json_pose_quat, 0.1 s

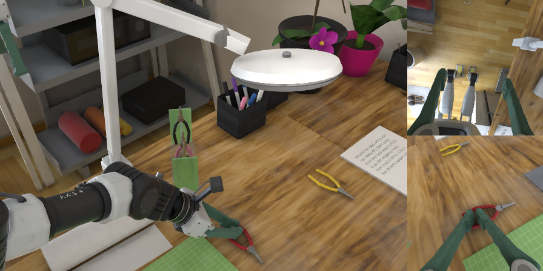R 628 -683 18, 66 -27 -70, -35 -94 4, 4. L 426 -79 273, 0 0 -100, 0 -100 0, 124. Camera 198 -1085 783, 50 58 -64, 76 -65 -1
{"right": {"position": [0.628, -0.683, 0.018], "rotation": [0.084, 0.909, -0.156, 0.377], "gripper": 0.004}, "left": {"position": [0.426, -0.079, 0.273], "rotation": [0.000, 1.000, 0.000, 0.000], "gripper": 0.124}}

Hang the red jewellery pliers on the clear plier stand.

{"right": {"position": [0.625, -0.684, 0.017], "rotation": [0.079, 0.911, -0.144, 0.378], "gripper": 0.007}, "left": {"position": [0.426, -0.080, 0.273]}}
